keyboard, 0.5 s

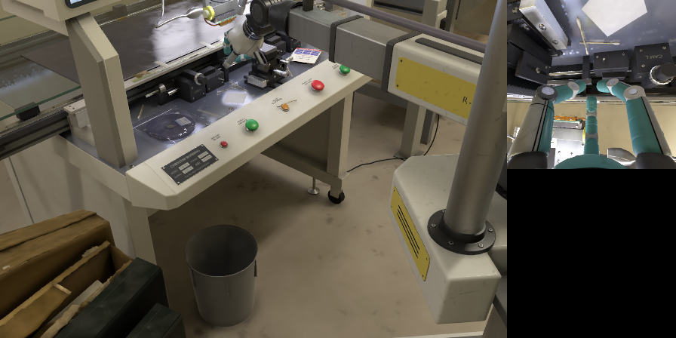R -76 555 1318, -42 71 57, -91 -34 -25, 22, tips 0 -19 146, 16 9 146, -17 10 146. Camera 1432, -2 58 82, 100 3 0

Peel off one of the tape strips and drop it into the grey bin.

> a19 r14 w21 i3 q10 j3
